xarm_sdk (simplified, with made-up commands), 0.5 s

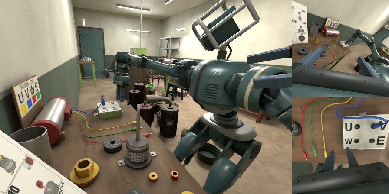R 478 -199 114, 12 10 -99, 19 -98 -8, 34. L 291 304 322, 55 -79 -27, -72 -62 33, 110. Base. Camera 630 485 348, -38 -87 -31, -92 39 3
right.set_servo_cartesian([478.0, -199.2, 114.2, -175.6, -8.0, 10.3])
right.set_gripper_position(260)
left.set_servo_cartesian([291.2, 303.9, 322.2, 129.3, -64.8, -1.4])
left.set_gripper_position(850)
base.move(0.0, 0.0, 0.0)

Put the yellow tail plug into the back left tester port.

right.set_servo_cartesian([467.3, -128.8, 84.8, -177.1, 14.3, 6.2])
left.set_servo_cartesian([291.2, 304.0, 322.0, 129.2, -64.8, -1.3])
